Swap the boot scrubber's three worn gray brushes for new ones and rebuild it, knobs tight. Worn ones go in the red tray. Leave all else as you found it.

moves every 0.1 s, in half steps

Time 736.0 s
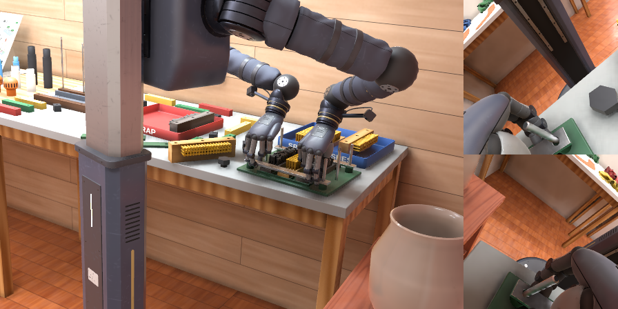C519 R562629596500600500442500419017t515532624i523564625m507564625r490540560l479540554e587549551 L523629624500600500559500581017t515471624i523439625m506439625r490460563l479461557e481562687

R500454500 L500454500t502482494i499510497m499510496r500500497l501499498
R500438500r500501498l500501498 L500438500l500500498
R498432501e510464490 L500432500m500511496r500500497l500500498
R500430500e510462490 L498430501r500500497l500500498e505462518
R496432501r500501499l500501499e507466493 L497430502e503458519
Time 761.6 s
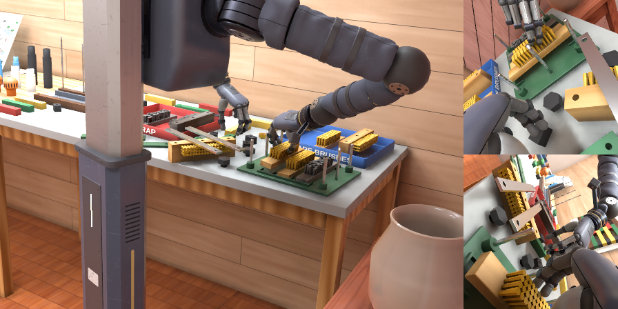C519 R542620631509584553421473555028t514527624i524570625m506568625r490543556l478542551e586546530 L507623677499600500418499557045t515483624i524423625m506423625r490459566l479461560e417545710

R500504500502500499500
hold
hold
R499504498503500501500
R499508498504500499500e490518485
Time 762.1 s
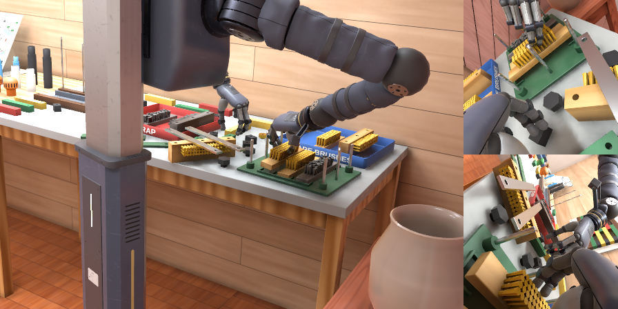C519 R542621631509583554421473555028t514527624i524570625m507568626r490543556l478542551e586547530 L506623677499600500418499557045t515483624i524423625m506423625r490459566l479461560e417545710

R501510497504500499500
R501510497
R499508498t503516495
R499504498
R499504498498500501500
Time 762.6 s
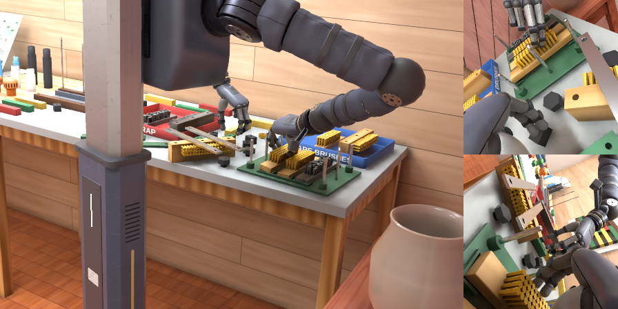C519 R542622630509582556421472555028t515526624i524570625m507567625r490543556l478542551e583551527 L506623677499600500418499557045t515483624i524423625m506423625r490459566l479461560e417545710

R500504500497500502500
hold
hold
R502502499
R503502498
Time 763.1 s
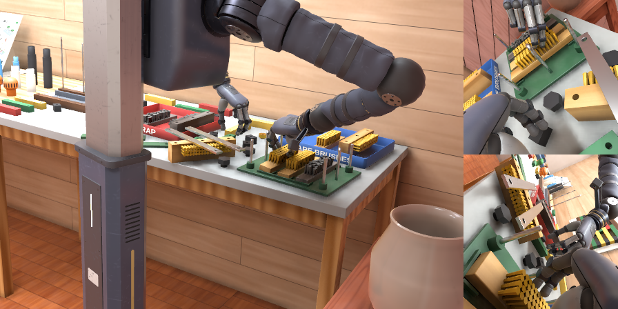C519 R542623631509583555421472555028t515526624i524570625m507567625r490543556l478542551e583551527 L506623677499600500418499557045t515483624i524423625m506423625r490459566l479461560e417545710

R494502499496498498500e494512494
R491506501493498493500e487528492
R495510503492500488500e482536491
R497510502492502488500e483534492
R499508503493502490500
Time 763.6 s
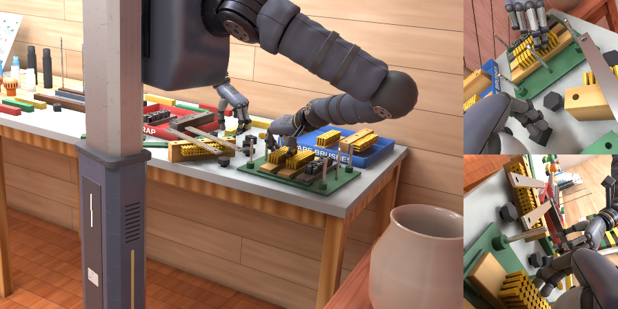C519 R541623631514585550419481556028t515526624i524570625m506567625r490543556l478542551e580558525 L506623677499600500418499557045t515483624i524423625m506423625r490459566l479461560e417545710

hold
hold
hold
hold
Rt502508499i499494499m500497499
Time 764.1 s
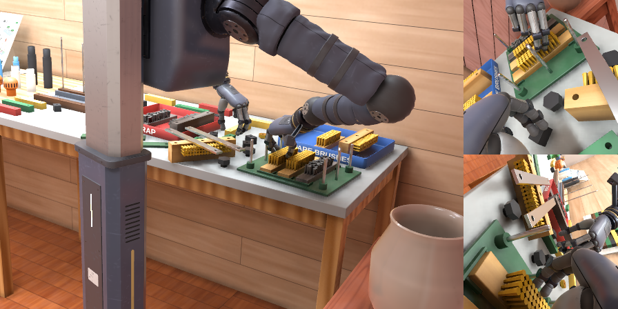C519 R541624631516586549419483557028t515526624i524570625m507567625r490543556l478542551e580560526 L506623677499600500418499557045t515483624i524423625m506423625r490459566l479461560e417545710

R500500500t499500500i500499500m500499500
Rt500498500i500502500m500502500
Rt500498500i500503500m500503500
Rt500497500i500504500m500505500
R500498500t500493500i500506500m500509500r500499502l500499501
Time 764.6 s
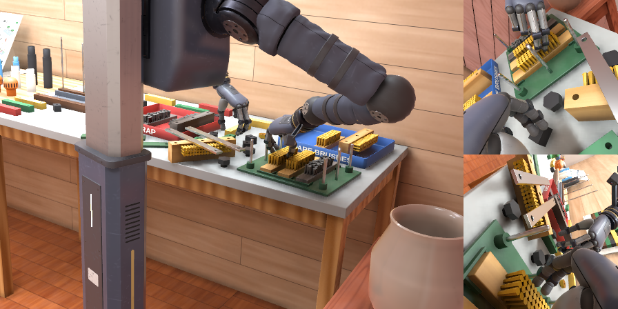C519 R541624631516586549419483557035t515523624i524574626m507571625r490543556l478542551e579560525 L506623677499600500418499557045t515483624i524423625m506423625r490459566l479461560e417545710

R500480500i500504500r501497503l501497503
R500458500r500498506l500499504
R500436500r500499504l501499503
R501422502r500500503l500501504 L502500499
R512418507496500501500t501499501r500500502l501499504 L515486487
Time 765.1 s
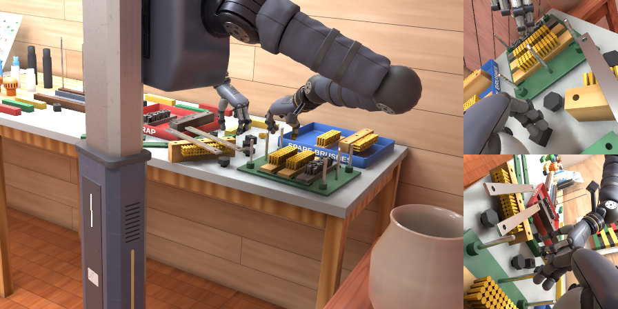C519 R542608631516586548419483557045t514517624i524577626m507577625r490540562l478540556e581555523 L507622677499600500418499557045t515483624i524423625m506423625r490459566l479461560e418545710

R530424516488498503500r500500502l501499504 L533466470
R562454531477498508500r500500502 L552448455
R588484544468496510500r500500502 L567438445500502500500
R600500551462496511500r500500502l500500501 L577444436e587494507
R600504551463498513500r500500502 L584456428e604498500
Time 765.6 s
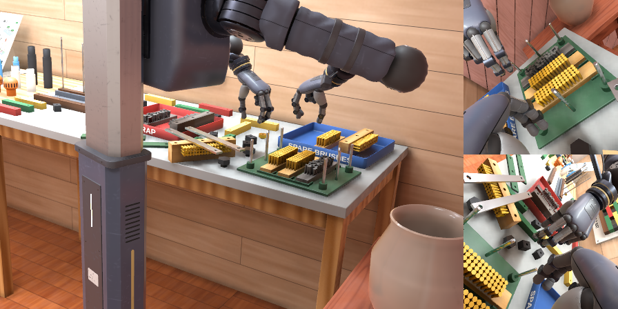C519 R560600639509596527419491558046t515516625i524577626m507578625r490540565l479539559e587547537 L521609664499600500418499558045t515483624i524423625m506423625r490459566l479461560e433544712

R593504548465498512500 L588472423e611506490
R584506542466498511500 L589484421e615512478
R565504531476500507500 L592488421e614512469
R543506521483502504500 L592490421e611510461
R523504509 L590490419
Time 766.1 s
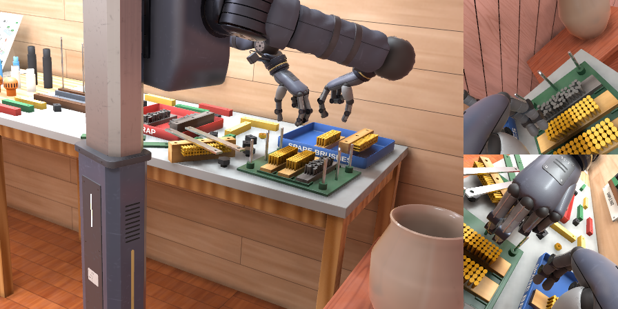C519 R579600648499600501418498558046t515516625i524577626m507578625r490540566l479539560e588545560 L546603642499600500418499558045t515483624i524423625m506423625r490459566l479461560e465546705

R507502500497500499500 L589490421
R501502497499500498500 L587498425
L580514429
L553546454e552520448
L525576480
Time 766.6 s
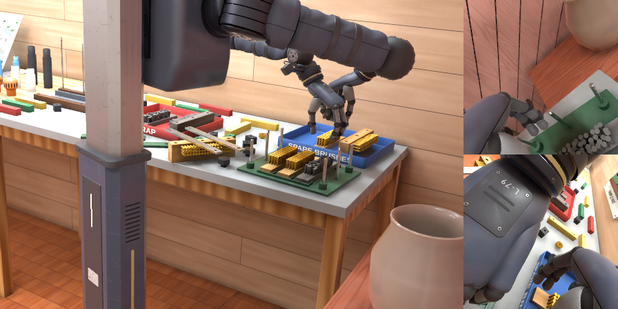C519 R580601648499600500419499558046t515516625i524577626m507578625r490540566l479539560e588545561 L568608622499600500418499558045t515483624i524423625m506423625r490459566l479461560e488550688

L505584497
L497576499
L498560501
R500502500 L500542500
L500522500
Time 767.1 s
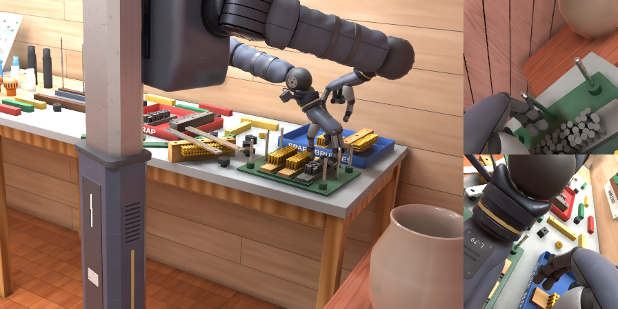C519 R580601648499600500419499558046t515516625i524577626m507578625r490540566l479539560e588545561 L569624622499600500418499558045t515483624i524423625m506423625r490459566l479461560e487559683

L498508501
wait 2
L500502500t500501500
Lt500498500i500502500m500502500
L500502500500502500500t500489500i500510500m500510500
L499504503t500488500i500511500m500511500
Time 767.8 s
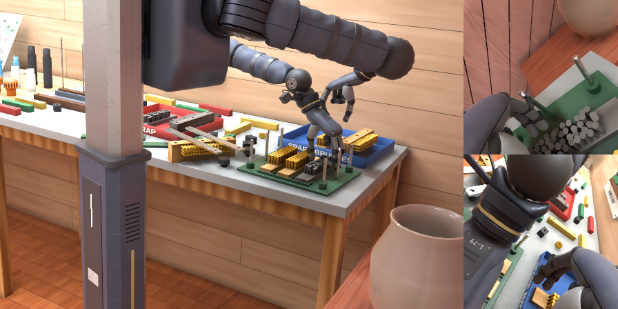C519 R580601648499600500419499558046t515516625i524577626m507578625r490540566l479539560e588545561 L569625622499600500418499558044t515483624i524424625m506424625r490459566l479461560e487560683

Lt500496500i500504500m500505500
Lt500495499i500501500l500500499
Lt501487497i499504499m500503498r500500497l501500497
L500502500t502481495i499508498m500507497
L500482500r500500497
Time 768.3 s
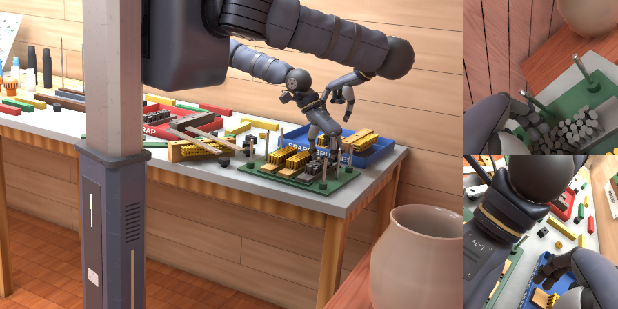C519 R580601649499600500419500558046t515516625i524577626m507578625r490540566l479539560e588545561 L568625623499600500419499558029t515474624i524430625m506430625r490459563l479461557e487560683

L500458500t501481495i499511497m500510497r500500497l501499497
L500440500t501482495e504464517
L499432498r500500497e507458517
L502428499i499510498r500500497l500500498e506460515
L500430500500502500500e505462514
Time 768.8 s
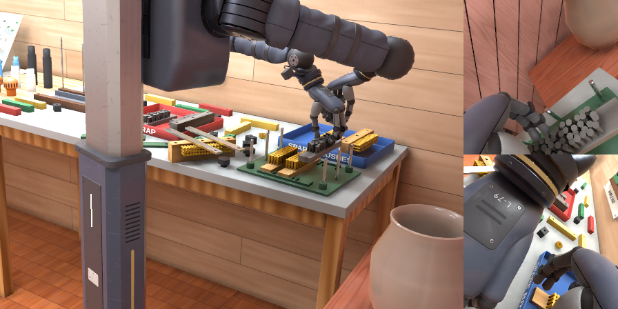C519 R580601648499600500419500558046t515516625i524577626m507578625r490540566l479539560e588545561 L569609623500600500419500558029t515474624i524431625m507430625r490459560l479460554e488551687

L495428503r500499497l500500498e500460517
L488428511e493460522
R501510516503500498500 L464448532e466470540
R501520538508500494500 L434476556r499499498l500499499e436482558
R504532563513500491500 L416496576
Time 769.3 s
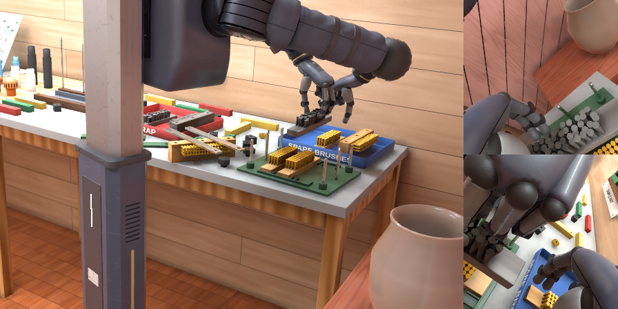C519 R581603654502600504419499558046t515516625i524577626m507578625r490540566l479539560e587546564 L559593632500600501419500559029t515474624i524431625m507430625r490458557l479460552e481543696

R506540583517500486500 L411506582
R508546594519500485500 L411512582498498501500
R509550595522500485500 L411512579t502481495r500499500l500499499
R510548590522500485500 L411512579e387490536
R508546584520500487500 L408512579e384482528
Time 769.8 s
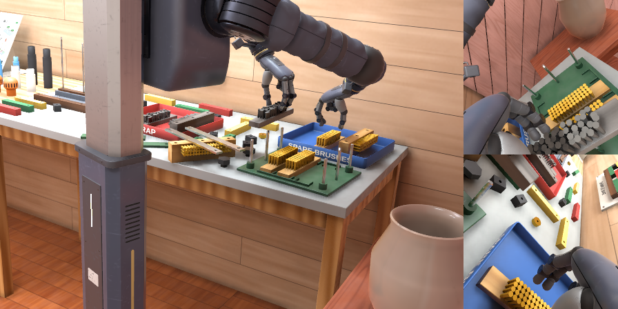C519 R584615680514597522418499558046t515516625i524577626m507578625r490540566l479539560e578553582 L534596655500600500419500558029t515474624i524431625m507430625r490457556l478458551e451542710

R506536566517500489500 L408512579e384480518
R503528544510500490500 L411512579
R503516522 L411512579
L411512579
L413510578
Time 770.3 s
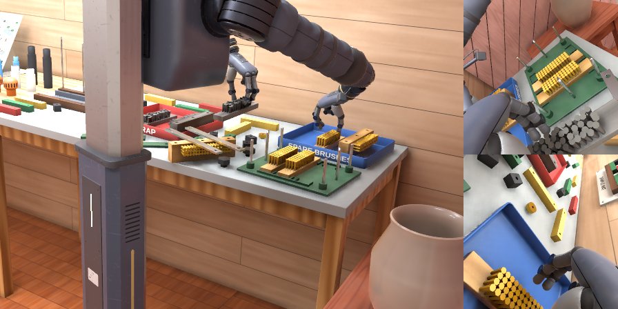C519 R585620688519594528418500558046t515516625i524577626m507578625r490540566l479539560e571556592 L512598675500600500418500558029t515474624i524431625m507431625r490457556l478458551e418538712

R502502499 L413510578
L411512579501498502500
L411512579
L411512579
L411510579
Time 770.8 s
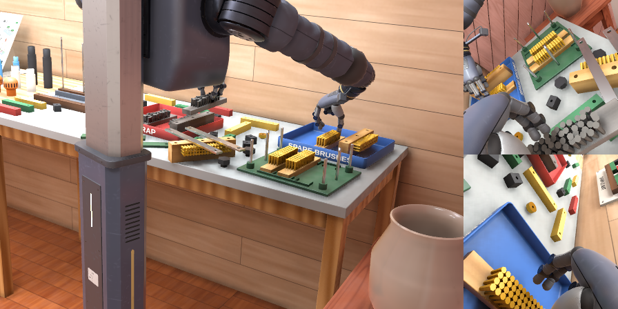C519 R585620688519594528418500558046t515516625i524577626m507578625r490540566l479539560e571556592 L485601700500600500418500557029t515474624i524431625m507431625r490457556l478458551e394532704

L411512579
L412512581500500500500
L413514578
L415520574
L436544558
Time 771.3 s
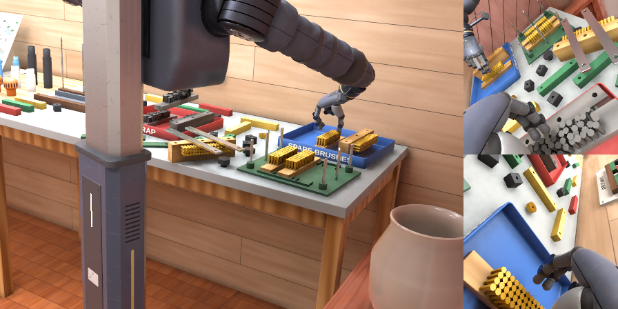C519 R585620688520594528418500558046t515516625i524577626m507578625r490540566l479539560e571556592 L461605721500600500418500557029t515474624i524431625m507431625r490457556l478458551e383527698

L461570536
L484584516
L495584503e526522516
L500566500e525518515
L502542499
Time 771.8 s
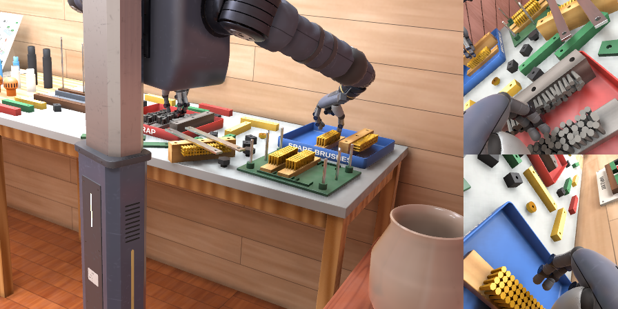C519 R585620688520594528418500558046t515516625i524577626m507578625r490540566l479539560e571556592 L458624725500600500418500557029t515474624i524431625m507431625r490457556l478458551e389533701

L501522497
hold
L500502500
hold
Lt502484496i499509498m499508498
R498512501500502500500 Lt501493498i499504499m500503499
R498524501 L500500500t500501500i500499500m500499500
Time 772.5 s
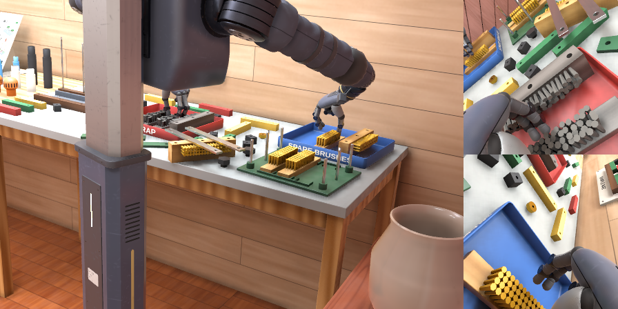C519 R585620688520594528418500558046t515516625i524577626m507578625r490540566l479539560e571556593 L458627724500600500418500557029t515475624i524431625m506430625r490457556l478458551e390534702

R498528501 Lt500502500i500498500m500498500
R500526500 Lt500503500i500497500m500497500
R500516500 Lt500503500i500496500m500496500
R500506500 L499500498i500497500m500497500
L499482498t500503500m500499500r500501504l500501501
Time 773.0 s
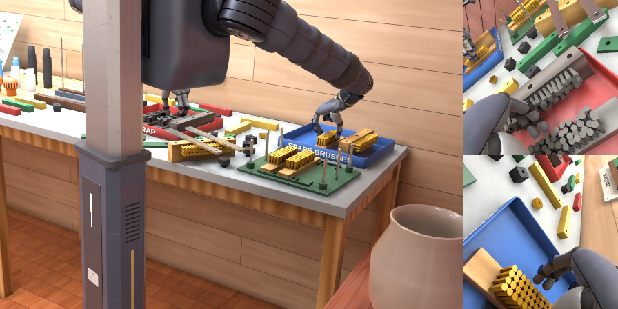C519 R585626689520594527419500558046t515516625i524577626m507578625r490540566l479539560e569558594 L458626725500600500418500557037t515478624i524427625m506426625r490457556l478458551e390534702

L499460498t500502500l501502505
L505440487500514500500r500502507l500501504
L513432469500532500500l501501506
L523454445500552500500r500500503
L530488427500572500500r500500502l501501504
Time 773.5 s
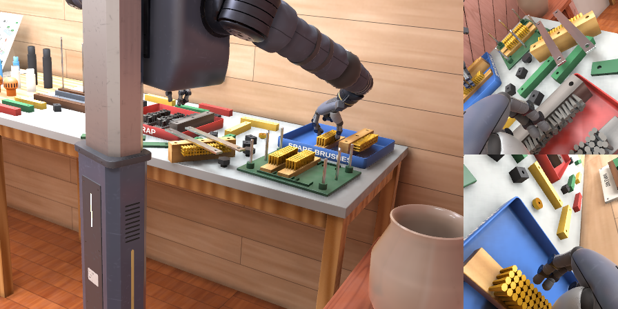C519 R585626689520594528419500558046t515516625i524577626m507578625r490540566l479539560e569558594 L460612718500600501433500574040t515481624i524426625m506426625r490459563l479461557e387530701

L533508417498582501500r500500502l500500502
L533514417498584501500e559526530
L532514415500584500500l500500501e566522530
L534512414500582500500r500501501
L534512414498582501500
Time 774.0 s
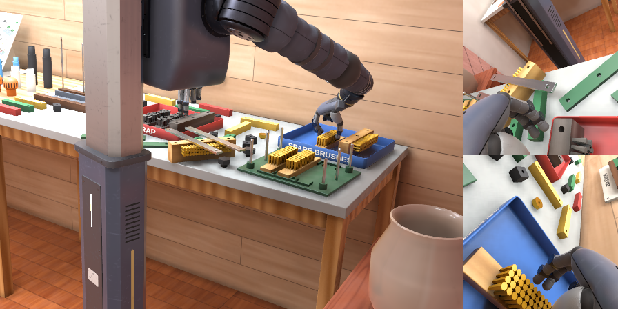C519 R585626689520594528419500558046t515516625i524577626m507578625r490540566l479539560e569558594 L469615694500600501507499600040t515481624i524426625m506426625r490459566l478461560e404537708

L533514417498582501500
L533514420500580500500
L529512425500574500500e594526511
L522510439500558500500e579516507
L515506458500540500500
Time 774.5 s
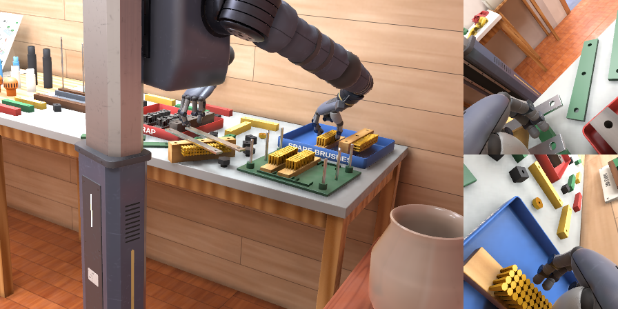C519 R585626689520594527419500558046t515516625i524577626m507578625r490540566l479539560e569558594 L477617675500600500567500574040t515481624i524426625m506426625r490460566l479461560e428545712

L509504477500522500500
hold
hold
R500504500t500503500i500497500m500497500
R500506500t500511500i500488500m500489500
